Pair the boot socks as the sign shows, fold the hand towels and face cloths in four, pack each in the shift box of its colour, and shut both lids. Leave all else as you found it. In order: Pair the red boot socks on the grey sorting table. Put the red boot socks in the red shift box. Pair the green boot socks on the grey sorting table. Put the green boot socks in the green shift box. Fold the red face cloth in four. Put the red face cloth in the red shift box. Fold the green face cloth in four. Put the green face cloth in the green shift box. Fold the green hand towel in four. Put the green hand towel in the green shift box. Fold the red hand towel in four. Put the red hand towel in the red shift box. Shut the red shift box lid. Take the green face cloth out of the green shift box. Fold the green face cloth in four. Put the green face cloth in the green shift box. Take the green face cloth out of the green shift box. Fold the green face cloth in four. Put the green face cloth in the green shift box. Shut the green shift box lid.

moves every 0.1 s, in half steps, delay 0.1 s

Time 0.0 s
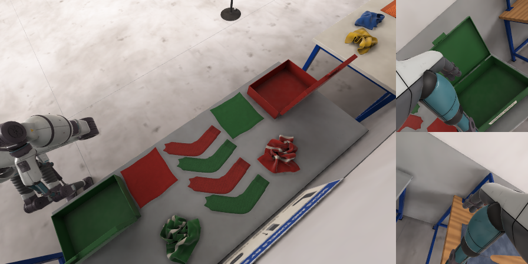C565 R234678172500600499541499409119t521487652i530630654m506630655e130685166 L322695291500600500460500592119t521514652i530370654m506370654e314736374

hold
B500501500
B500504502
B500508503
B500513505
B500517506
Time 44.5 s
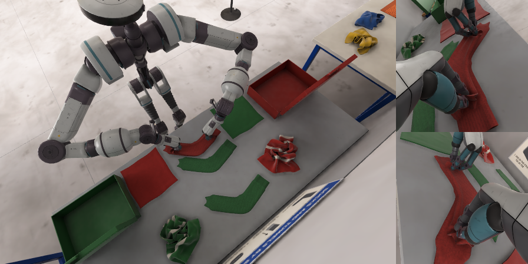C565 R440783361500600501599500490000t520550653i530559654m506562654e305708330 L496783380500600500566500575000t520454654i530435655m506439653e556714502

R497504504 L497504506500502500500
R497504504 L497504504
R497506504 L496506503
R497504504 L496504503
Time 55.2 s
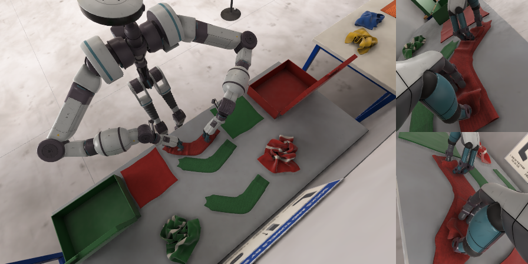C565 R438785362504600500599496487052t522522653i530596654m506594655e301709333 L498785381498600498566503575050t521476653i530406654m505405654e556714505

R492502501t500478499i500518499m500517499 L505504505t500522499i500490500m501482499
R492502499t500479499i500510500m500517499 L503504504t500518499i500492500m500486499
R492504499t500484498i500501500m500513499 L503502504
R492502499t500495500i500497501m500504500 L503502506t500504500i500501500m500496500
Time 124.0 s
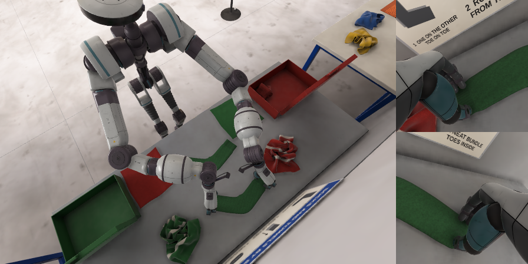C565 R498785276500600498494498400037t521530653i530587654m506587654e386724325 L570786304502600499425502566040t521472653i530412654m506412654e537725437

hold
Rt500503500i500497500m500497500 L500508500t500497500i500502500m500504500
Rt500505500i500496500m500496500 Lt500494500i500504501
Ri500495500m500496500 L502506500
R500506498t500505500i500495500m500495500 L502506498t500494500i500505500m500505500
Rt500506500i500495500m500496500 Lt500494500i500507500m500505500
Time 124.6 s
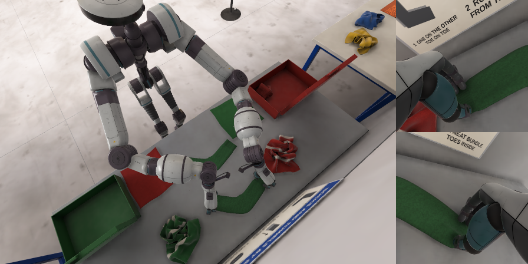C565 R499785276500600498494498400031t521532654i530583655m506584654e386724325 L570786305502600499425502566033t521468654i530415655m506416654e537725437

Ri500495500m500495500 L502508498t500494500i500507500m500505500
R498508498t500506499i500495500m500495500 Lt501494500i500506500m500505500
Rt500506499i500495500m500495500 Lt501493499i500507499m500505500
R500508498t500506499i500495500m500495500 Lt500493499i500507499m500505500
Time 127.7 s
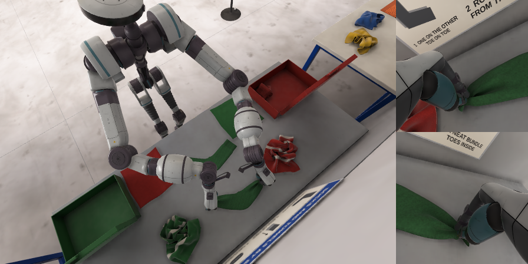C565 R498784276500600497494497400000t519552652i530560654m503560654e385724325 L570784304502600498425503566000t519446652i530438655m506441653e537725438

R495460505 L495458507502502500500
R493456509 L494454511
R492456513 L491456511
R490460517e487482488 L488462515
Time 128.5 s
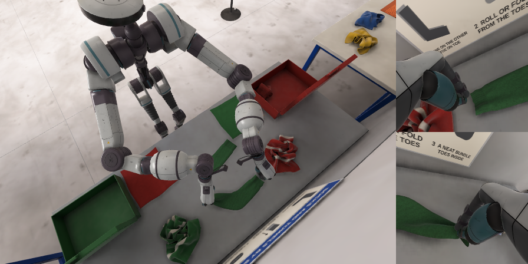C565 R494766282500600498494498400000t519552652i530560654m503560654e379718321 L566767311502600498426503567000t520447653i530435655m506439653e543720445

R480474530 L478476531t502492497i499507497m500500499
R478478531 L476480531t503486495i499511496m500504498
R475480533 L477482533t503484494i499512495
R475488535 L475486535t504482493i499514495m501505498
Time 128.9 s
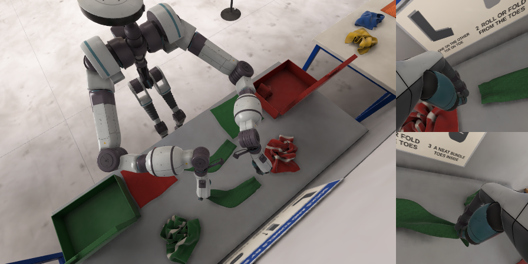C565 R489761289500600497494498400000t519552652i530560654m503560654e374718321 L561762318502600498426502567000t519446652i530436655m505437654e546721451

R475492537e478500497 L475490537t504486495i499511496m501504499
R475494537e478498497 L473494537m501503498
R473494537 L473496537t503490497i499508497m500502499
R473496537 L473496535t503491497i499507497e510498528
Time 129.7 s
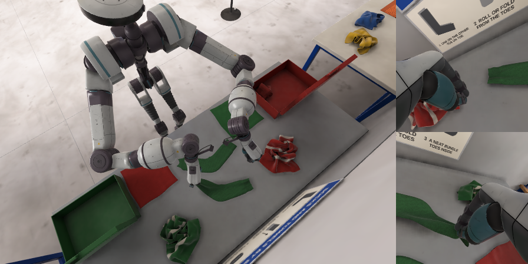C565 R477759305500600498494498400000t519552652i530560654m503560654e364721321 L549759334502600498426502567000t519446653i530435655m506437654e549722465

R473500537 L473500537t503490497i499508497m500502499
R473504537 L473504537t503488495i499510496m500503498
R473508537 L473510537t503487495e505502527
R475514535 L475514533t503489496i500509496
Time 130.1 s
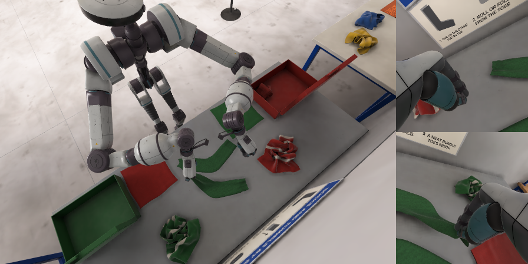C565 R471759313500600498494498400000t519552652i530560654m503560654e360722321 L543760341502600498426502567000t519446652i529435655m505437654e550724471

R475520533 L477518533t504482493i500514494m501505497
R477524533 L475524533t505481492
R478524531e483510506 L476526531t505479491i499515493m501506497
R478526529e483508506 L480528530t505478491i498516493
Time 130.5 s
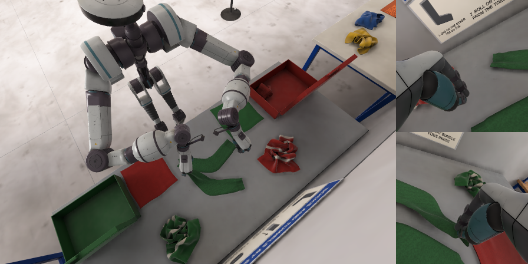C565 R466764320500600498494498400000t519552652i530560654m503560654e356725323 L538764348501600499426502567000t520445652i531436654m506437653e550726477

R480530528 L480530530t505476489i498518492m501507496
R480534528 L480532528
R482534526 L481536524t505477491i499517493m501507497
R483536524 L485536522t505476489i498518492
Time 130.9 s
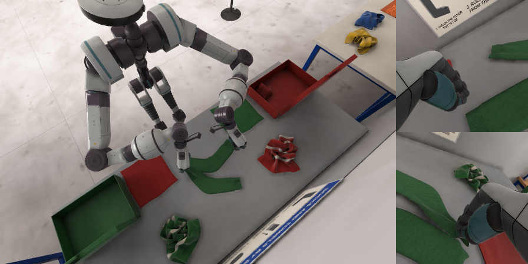C565 R462771326500600498494498400000t519552652i530560654m503560654e352729325 L534771354501600499426502567000t520445652i531436654m506437653e549729483

R483536522 L483538524t505478491i498517493e497508520
R483538522 L483536524t504486495i499511496m500504498
R483538522e487512508 L485536522
R485534520e489508507 L487534519t503489496i499509496m500503498
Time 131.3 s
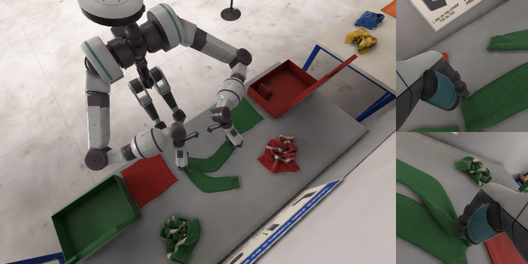C565 R458778331500600498494498400000t519552652i530560654m503560654e349732327 L530779359501600499426502567000t520445652i531436655m506437654e548731487

R488530517 L490530515t503491497i499508497m500503499
R492524511 L491524511t503490497
R495516507 L493518509t503487495i498510496m500504498
R497508504 L497508504t503491497i499507497m500502499
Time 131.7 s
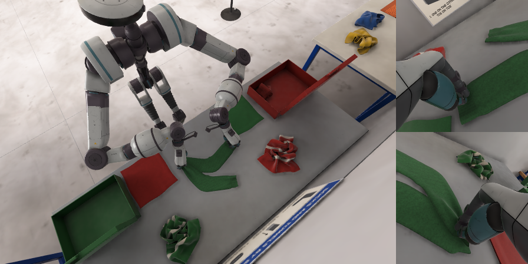C565 R456784334500600498494498400000t519552652i530560654m503560654e347734329 L528784362501600499426502567000t519446652i530436655m506437654e547733490

Lt503493498
Lt503491497i499508497
Lt503489496i499509496m501503498
Lt503489496
Lt503489496
Lt504483494i499513495m500505498
Lt504481492i499514494m500506497
Lt504482493
Lt503488495i499511496m501504498
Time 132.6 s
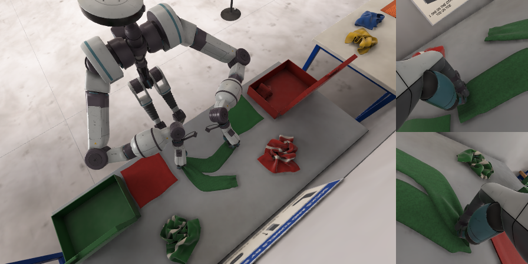C565 R456784334500600498494498400000t519552652i530560654m503560654e347734329 L528785362501600499426501567000t520445652i531436655m506437654e547733490

Lt504486495i498511496
hold
Lt503487495
Lt503488496i499510496m500504498
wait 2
Lt503489496i499509496m500503498
Lt503490496
Lt503489496
Lt504484494i499513495m501505498
Lt505480492i499515494m501506497
Lt505481492
Lt504485495i499512495m500505498
Lt504485494
hold
Lt504489496i500509496m500503498
hold
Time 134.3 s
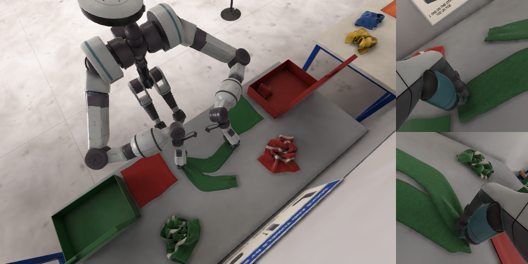C565 R456784334500600498494498400000t519552652i530560654m503560654e347734329 L528785362501600499426501567000t519445652i530435655m506437654e547733490

Lt504487495i499511496m501504498
Lt504483493i498514494m501506497
Lt504482493
Lt504484494i499513495m500505498
L500492500t504490496i500507497m500500499
L500478498500502500500t503513501i501487501m500487501
L501462492500506500500t503534502i501471501m499466501
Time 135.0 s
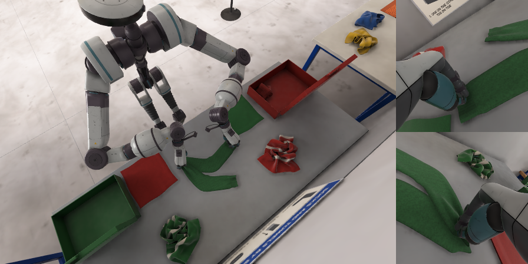C565 R456784334500600498494498400000t519552652i530560654m503560654e347734329 L528782362501600499426502567000t519446652i529434655m505434654e547732490

L500452488500508500500t502539502i500464500
L501454476500514500500t500532501i500474500m501480500e513474481
L501466462500522500500t500516499i500486499m501487499
L501476450500524500500
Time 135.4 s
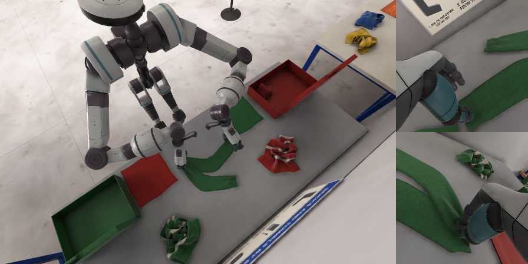C565 R456784334500600498494498400000t519552652i530560654m503560654e347734329 L528773357502600499434502575064t521485654i530399655m506403655e550728486

L499488445500522500500
L500490441500520500500
L498490441500518500500
L497492443500518500500
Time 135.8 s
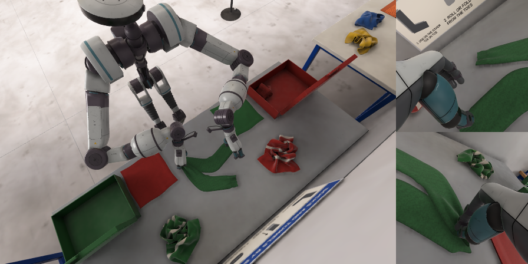C565 R456784334500600498494498400000t519552652i530560654m503560654e347734329 L528771344501600499446501584070t521487653i530397655m506397654e549727477

L497494443500516502500e498492457
L498494441498516502500e498490457
L498496441498518500500
L495498443498518500500
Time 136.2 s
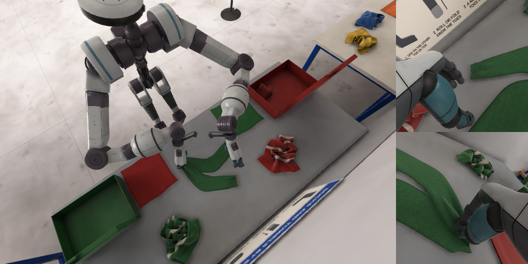C565 R456784334500600498494498400000t519552652i530560654m503560654e347734329 L528770332501600499457501590070t521487653i530397655m506397654e549725467

L495500443498518500500
L495504443498518500500
L495510445500518500500
L493514445500518500500
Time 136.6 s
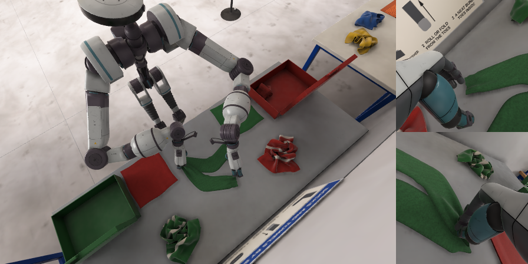C565 R456784334500600498494498400000t519552652i530560654m503560654e347734329 L527771320501600499470501595070t521487653i530397655m506397654e546724457

L491518446498518500500
L494526451498518500500
L495534459498520500500
L496540471498518502500e488504480
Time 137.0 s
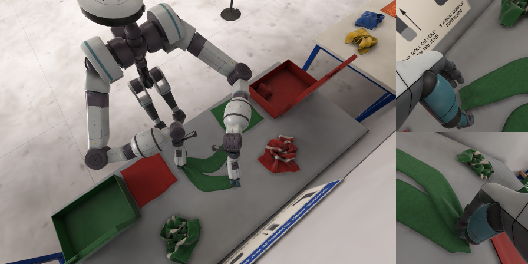C565 R456784334500600498494498400000t519552652i530560654m503560654e347734329 L525776309501600499484501599070t521487653i530397655m506396654e542725448

L500544486498512500500e493508493
L501538494498506500500e494510499
L498530500
L500514500498502500500
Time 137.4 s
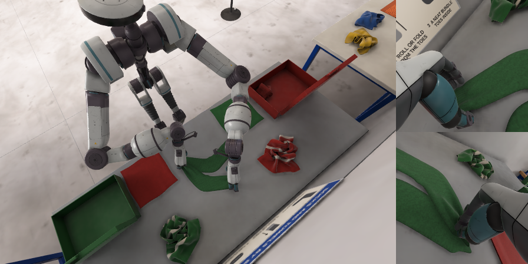C565 R456784334500600498494498400000t519552652i530560654m503560654e347734329 L525784307500600498490502599070t521487653i530397655m506396654e541726447

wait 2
L500500500
hold
L500502500
L500504500
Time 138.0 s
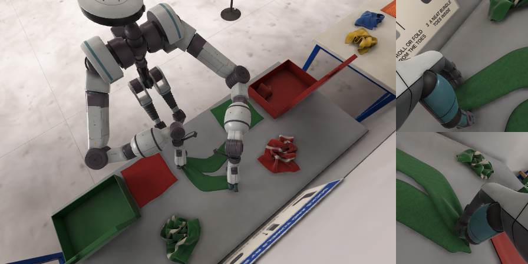C565 R456784334500600498494498400000t519552652i530560654m503560654e347734329 L525785307501600498491502600070t521487653i530397655m506396654e541727447

L500506500
L500506500
L500506500
L500506500
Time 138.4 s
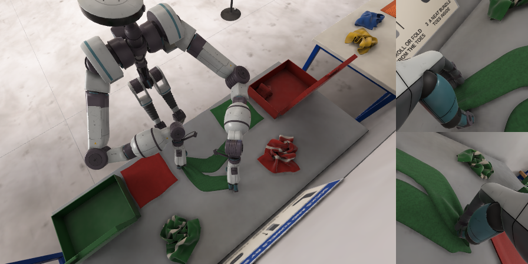C565 R456784334500600498494498400000t519552652i530560654m503560654e347734329 L525786307501600498491502600070t521487653i530397655m506396654e540727447

L500508500
hold
hold
Lt500496500i500502500m500502500
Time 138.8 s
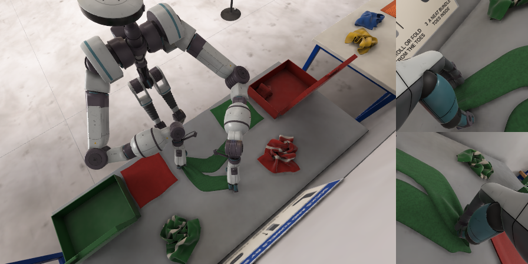C565 R456784334500600498494498400000t519552652i530560654m503560654e347734329 L525786307501600498491502600071t521487653i530397655m506396654e540727447

Lt500493500i500505500m500505500
hold
Li500505500m500505500
Li500505500m500505500
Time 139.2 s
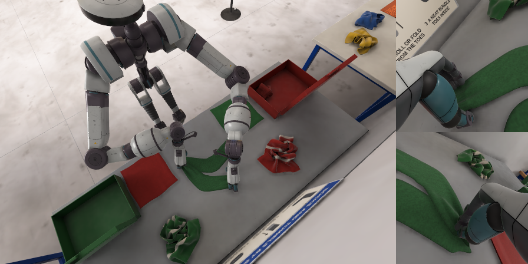C565 R456784334500600498494498400000t519552652i530560654m503560654e347734329 L525786307501600498491502600064t521485653i530401655m506401654e540727447

Li500505500m500505500
Li500505500m500505500
Lt501495500i500506500m500505500
L502506500t501495500i500506500m500505500
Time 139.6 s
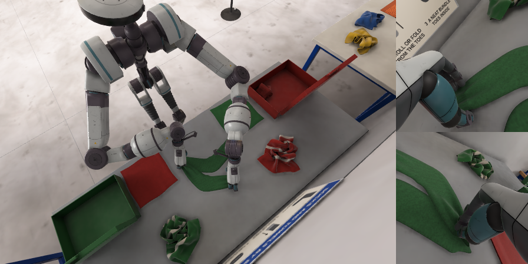C565 R456784334500600498494498400000t519552652i530560654m503560654e347734329 L525786307501600498491502600057t521485653i530406655m506408654e540727447

Lt501494500i500506500m500505500
Lt500494500i500506500m500505500
Lt500494500i500506500m500505500
Lt500494500i500506500m500505500
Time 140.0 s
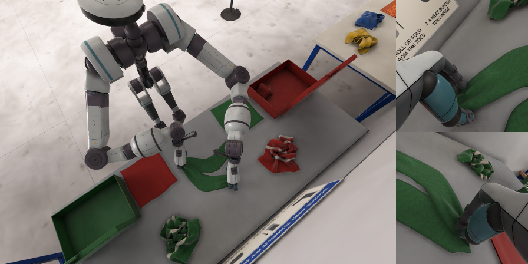C565 R456784334500600498494498400000t519552652i530560654m503560654e347734329 L525786307501600498491502600048t521481653i530413655m506414654e540727447

Lt500494500i500507500m500505500
L500508500t500494500i500507500m500505500
Lt500493500i500507499m500505500
Lt500493500i500507499m500505500
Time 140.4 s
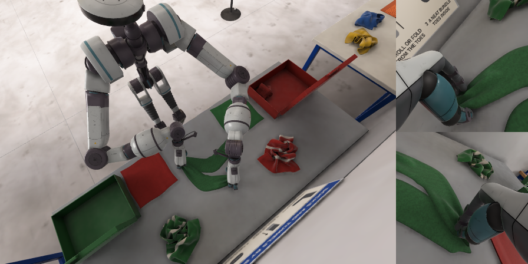C565 R456784334500600498494498400000t519552652i530560654m503560654e347734329 L525786307501600498491502600037t521478654i530422655m506421654e540727447

Lt500492500i500506500m500505500
Lt500492499m500505500
Lt501491499i500505500m500505500
Lt501491499i500506499m500505500
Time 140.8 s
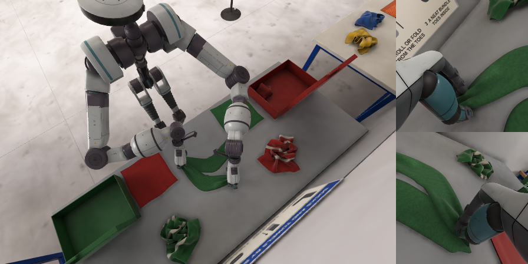C565 R456784334500600498494498400000t519552652i530560654m503560654e347734329 L525786307501600498491502600027t521474653i530427655m506426654e540727447

Lt501492500i500506500m500505500
Li500505500m500505500
Lt500492500i500505500m500505500
Lt500491500i500506500m500505500
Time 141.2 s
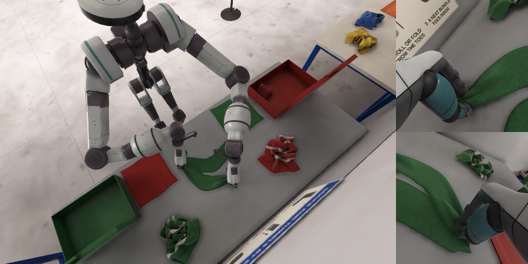C565 R456784334500600498494498400000t519552652i530560654m503560654e347734329 L525786307501600498491502600017t521470654i530434655m506432655e540727447

L500508498t500491500i500506500m500505500
Lt500490499m500505500
L502508498t501489499m500505500
Lt501489499
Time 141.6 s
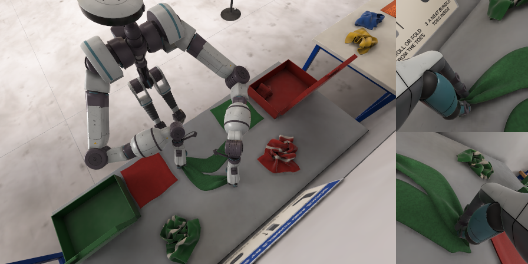C565 R456784334500600498494498400000t519552652i530560654m503560654e347734329 L525786307501600498491502600005t521464654i530439654m506438655e540727447

Lt501490499
Lt500494499i500501500
L500508500t501482495i499509497m501505497
Lt503470490i499517493m501509495
Lt504463486i498522490m501511494
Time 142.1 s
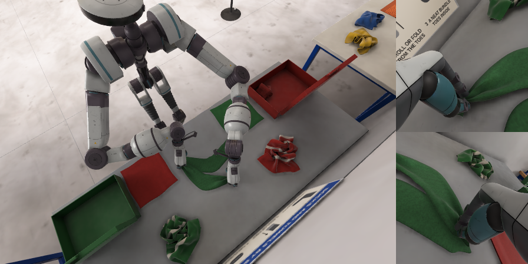C565 R456784334500600498494498400000t519552652i530560654m503560654e347734329 L525786307501600498491502600001t521460654i531439655m506439654e540727447

Lt504464486
Li495519491
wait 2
Li497520490
L502508500
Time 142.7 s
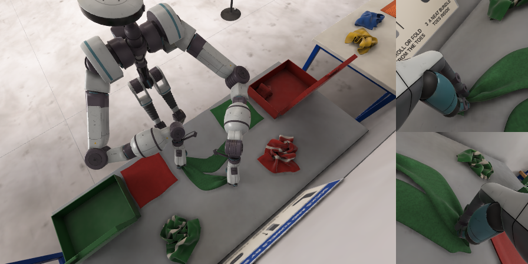C565 R456784334500600498494498400000t519552652i530560654m503560654e347734329 L525786307501600498491502600000t521459654i531440654m506441654e540727447

hold
hold
Li498522490
hold
L502502500500498500500
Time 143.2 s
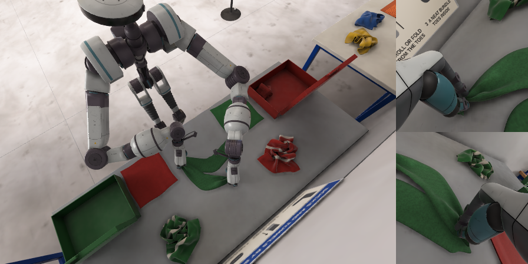C565 R456784334500600498494498400000t519552652i530560654m503560654e347734329 L525786307501600498491502600000t520459654i530439654m506441654e540727447

L502494502
L501484504500498500500
L501474504
L499470504500498500500
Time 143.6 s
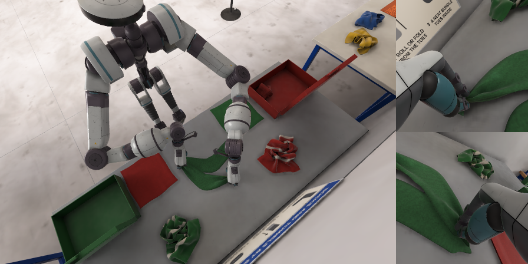C565 R456784334500600498494498400000t519552652i530560654m503560654e347734329 L526783308501600498489502599000t520459654i531439654m506441654e541726448

L498472502
L500476502500498500500
L502478502
L502484502502498502500
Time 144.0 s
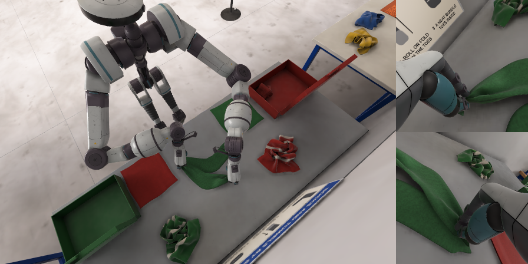C565 R456784334500600498494498400000t519552652i530560654m503560654e347734329 L525777308501600498488502599000t520459654i531439654m506441654e542725448

L500490502
L500496502
hold
hold
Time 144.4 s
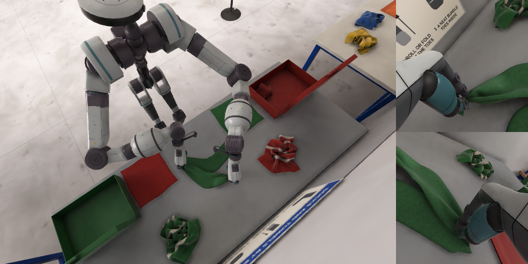C565 R456784334500600498494498400000t519552652i530560654m503560654e347734329 L525776308500600498487502599000t520459654i531439654m506441654e543724448

L500502500
hold
hold
L500502500
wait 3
R500500500
R502496498 L503494504500496500500
R502490498500498500500 L507488511500494498500
R504484497500496500500 L510482517500492498500
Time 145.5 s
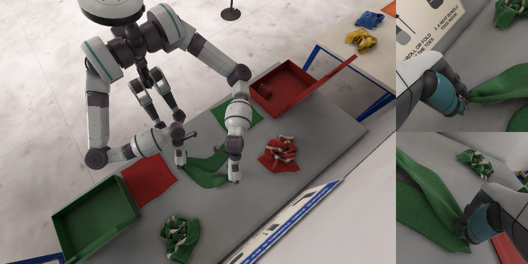C565 R456783333500600498494498400000t519552652i530560654m503560654e347734329 L526775309500600498485502599000t520459654i531440654m506441654e543724449

R506482497500494500500 L511478522500488500500
R507480495500494500500 L511478524500486500500
R505480495500496500500 L511480524500488500500
R505480493500496500500 L513480526500488500500e513490522
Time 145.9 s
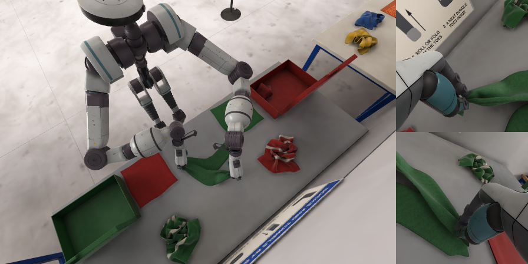C565 R457779333500600498498498400000t519552652i530560654m503560654e347732328 L528771314501600498477502597000t520459654i531440654m506441654e545723453

R507482495500494500500 L510482528500486500500
R507482495500494500500 L512486532500484498500
R505484495500494500500 L510492534500484500500
R505482493 L508492533500486500500
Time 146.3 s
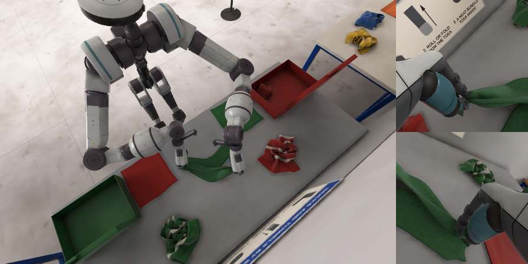C565 R459775331500600498502498400000t519552652i530560654m503560654e347730326 L531767320501600498466503594000t520459654i531440654m506441654e548723459

R505484493 L508496533502486500500
R505486493 L508500533502486500500
R505488493e507488493 L505500535500486500500
R505488493 L505498535500486500500
